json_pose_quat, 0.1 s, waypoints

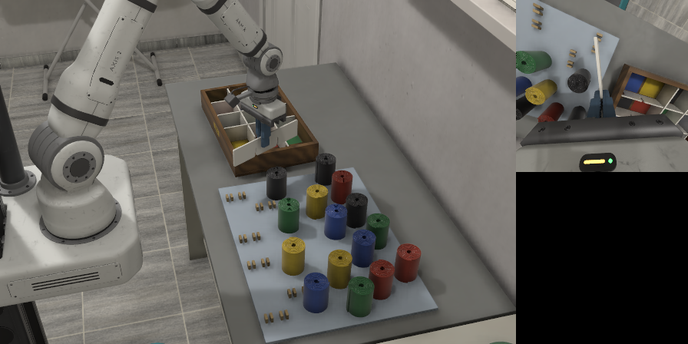R 497 194 916, 0 0 -100, -45 90 0, 3. Base. Camera 178 -1071 1804, 19 78 -60, 97 -24 -1
{"arm": {"position": [0.497, 0.194, 0.916], "rotation": [0.002, 0.229, -0.974, 0.001], "gripper": 0.003}, "base": [0.000, 0.000, 0.000]}

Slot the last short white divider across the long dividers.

{"arm": {"position": [0.519, 0.271, 0.920], "rotation": [0.001, 0.114, -0.994, 0.001], "gripper": 0.000}}
